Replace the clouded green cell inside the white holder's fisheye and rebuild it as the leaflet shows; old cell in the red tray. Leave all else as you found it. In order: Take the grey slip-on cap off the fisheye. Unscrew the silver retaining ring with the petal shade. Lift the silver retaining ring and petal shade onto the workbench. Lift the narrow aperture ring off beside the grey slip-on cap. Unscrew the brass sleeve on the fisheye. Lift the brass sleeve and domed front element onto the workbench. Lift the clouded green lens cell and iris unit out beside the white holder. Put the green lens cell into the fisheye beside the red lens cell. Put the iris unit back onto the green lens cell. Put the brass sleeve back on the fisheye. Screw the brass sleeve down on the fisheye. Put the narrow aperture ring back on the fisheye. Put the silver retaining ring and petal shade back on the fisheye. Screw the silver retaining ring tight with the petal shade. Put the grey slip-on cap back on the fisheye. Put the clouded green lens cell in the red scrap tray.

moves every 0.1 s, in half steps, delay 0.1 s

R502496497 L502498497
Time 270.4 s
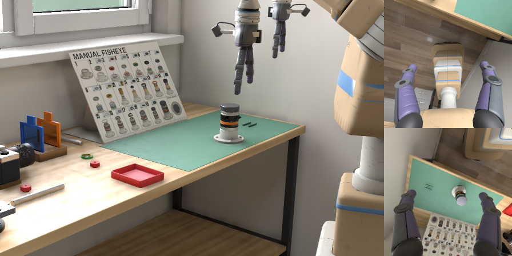C515 R568565726500600500472500404126t500426646i500574647e622484720 L533571619500600500528500596126t500575646i500426647e540491565

R502492497 L502492497
R502480497e495474492 L502480497e502484504
R502464497e496452491 L502464497e502468504
R502446497e496438488 L502450497e504454505
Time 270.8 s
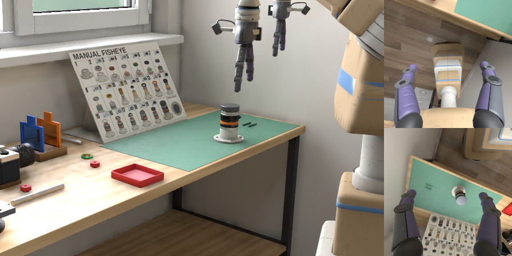C515 R568562726500600500472500404126t500426646i500574647e622483719 L533568619500600500528500596126t500575646i500426647e541489565

R502440497e497440486 L502442497e507452504
R501444498e496444488 L502444497e507454504
R501452498e495450492 L502452497e505458503
R501452498e494450494 L502454497e504458505
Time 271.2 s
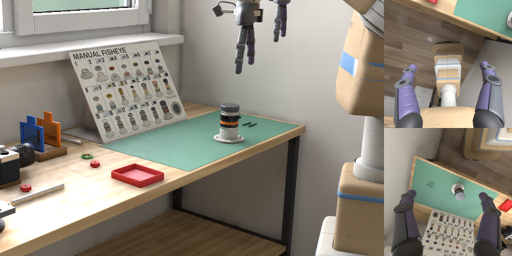C515 R568551726500600500472500404126t500426646i500574647e622470717 L533557619500600500528500596126t500575646i500426647e542479565

R502454497e496452495 L502456497e504458505
R502456497e495452497 L502456497e502460504
R502468497e493458500 L502468497e497466505
R502484497e493476500
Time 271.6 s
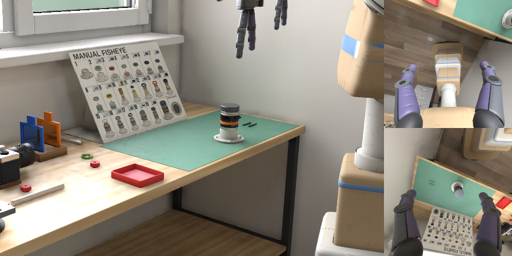C515 R568543726500600500472500404126t500426646i500574647e622459716 L533549619500600500528500596126t500575646i500426647e542470565

hold
hold
hold
hold
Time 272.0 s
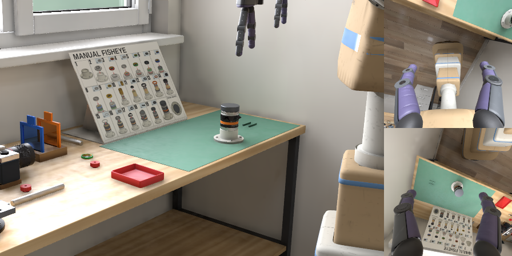C515 R568542726500600500472500404126t500426646i500574647e621456716 L533548619500600500528500596126t500575646i500426647e541468566

hold
B503503503
B509507507
B516513512
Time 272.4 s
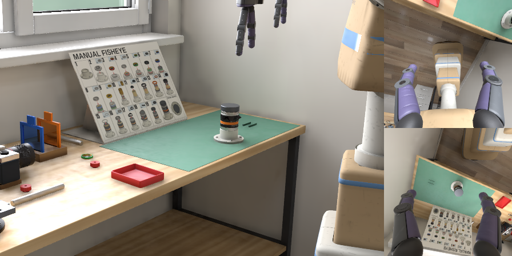C515 R567542725500600500473500404126t500426646i500574647e620456715 L533548619500600500527500596126t500575646i500426647e541468565

B522519517
B527524523
B532528527
B536531530
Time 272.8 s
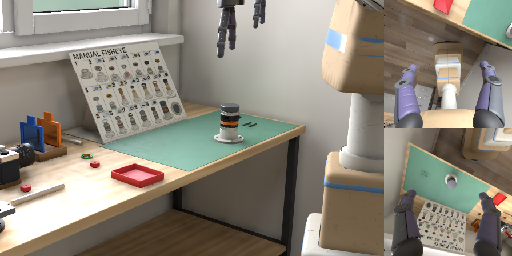C515 R547542716500600500478500402126t500426646i500574647e604456710 L519548608500600500522500598126t500575646i500426647e532468556

B540535532
B543538535
B543538536
B545540537
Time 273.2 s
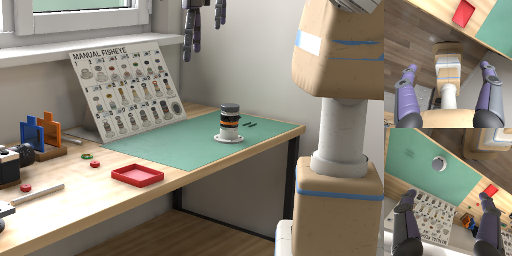C515 R516542700500600500487500401126t500426646i500574647e575456700 L498548589500600500513500599126t500575646i500426647e517468540

B544539536
B541536534
B539535533
B536532530
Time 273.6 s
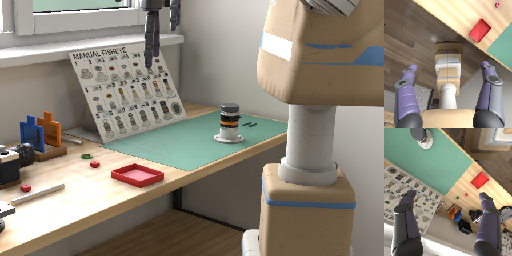C515 R484542678500600500498500400126t500426646i500574647e543456684 L478548567500600500502500600126t500575646i500426647e501468519

B532528526
B528523522
B521518517
B515513512
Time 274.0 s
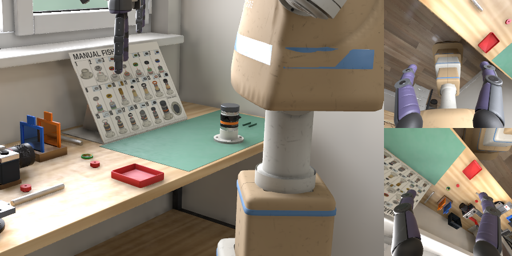C515 R463542661500600500505500400126t500426646i500574647e520456671 L465548549500600500495500600126t500575646i500426647e491468503

B508507506
hold
hold
hold
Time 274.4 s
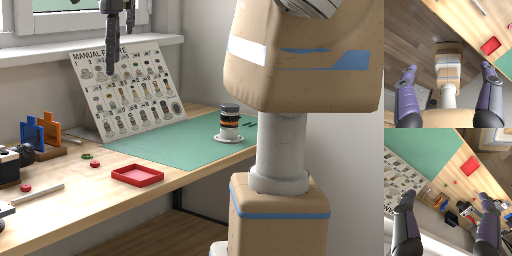C515 R459542658500600500506500400126t500426646i500574647e513456666 L463548546500600500494500600126t500575646i500426647e488468498

hold
hold
hold
hold
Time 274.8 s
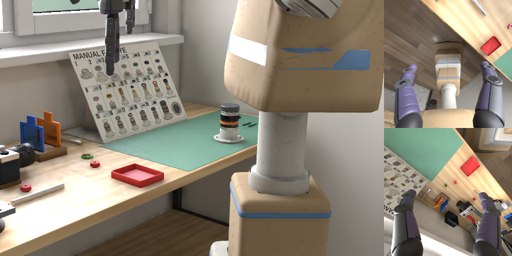C515 R459542657500600500506500400126t500426646i500574647e513456666 L462548546500600500494500600126t500575646i500426647e488468498

hold
hold
R504498505501502502500
R505498519501508502500
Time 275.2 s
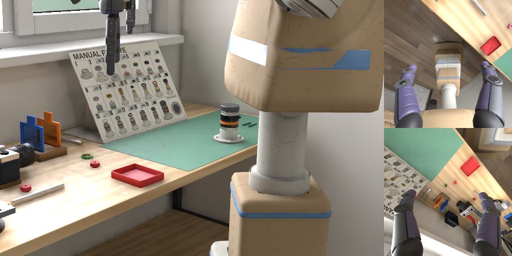C515 R459542658500600500506500400126t500426646i500574647e513456666 L463548546500600500494500600126t500575646i500426647e488468498

R510498535502514503500e512500506
R515498552504518505500e521496507
R520500565505524506500e527498512
R527504578503530508500e532502516
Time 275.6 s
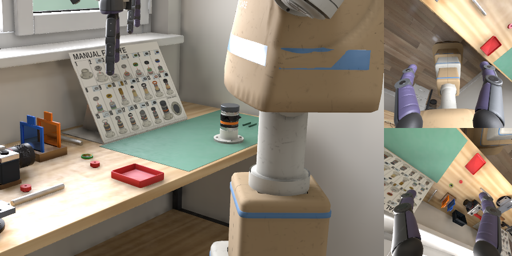C515 R461542667498600501496501400126t500426646i500574647e516456668 L463548546500600500494500600126t500575646i500426647e488468498

R537508587503534508500e539504518
R547512593503536508500e543508520
R559518599503540508500e548512523
R570526600503542508500e550518525
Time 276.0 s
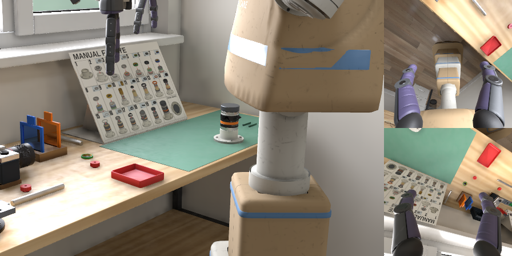C515 R469545686493600504471502404126t500426646i500574647e525457672 L463548546500600500494500600126t500575646i500426647e488468498

R580536597502542506500e551522524
R590546590501542504500e550528525
R597554579500544503500e548530523
R601562568498542501500
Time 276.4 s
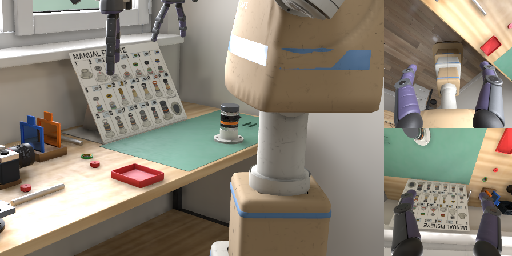C515 R485554706490599506444499417126t500426646i500574647e538461677 L463548546500600500494500600126t500575646i500426647e488468498

R604570556497540500500
R603574542496536498500
R602578527496534495500
R596578517496532495500e533546517
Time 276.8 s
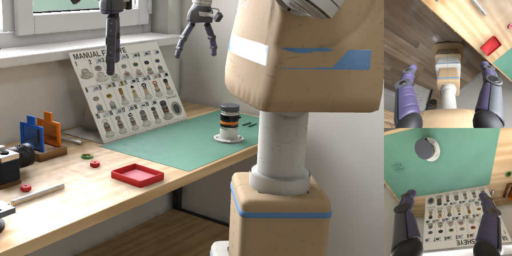C515 R506569717492600505423497436126t500426646i500574647e548469681 L463548546500600500494500600126t500575646i500426647e488468498

R588570505496528495500e531546517
R579566497495522494500e524542514
R571560493495518494500e516536511
R558552490496516495500e512532509
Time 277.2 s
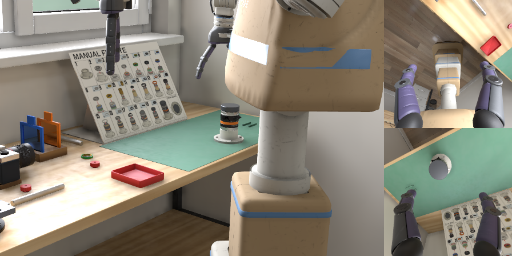C515 R523585718496600502412498452126t500426646i500574647e555477684 L463548546500600500494500600126t500575646i500426647e488468498

R547540489498512494500e511528507
R537530489499510496500
R524518492498506497500
R514508495
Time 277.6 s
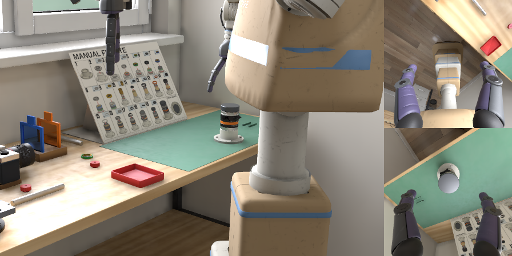C515 R532593716500600500409500460126t500426646i500574647e558483685 L463548546500600500494500600126t500575646i500426647e488468498

hold
hold
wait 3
R502494496
hold
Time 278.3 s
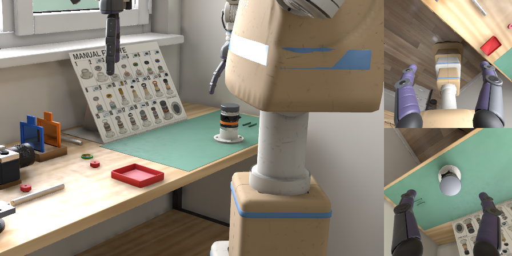C515 R533594716500600499408500460126t500426646i500574647e558483685 L463548546500600500494500600126t500575646i500426647e488468498

R502494496
R503496498
hold
Rt500502500i500498500
R500500497t500512500i500488500
R498508497
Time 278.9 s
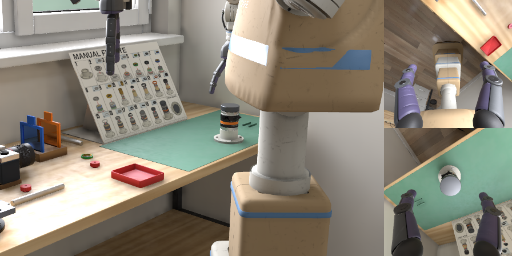C515 R533594716500600500408500460126t500426646i500573647e558483685 L463548546500600500494500600126t500575646i500426647e488468498

R495522496t500510499i500490499
R495534496t500507499i500490499
R498542497t500506500i500489500
R500546497t500505500i500488500
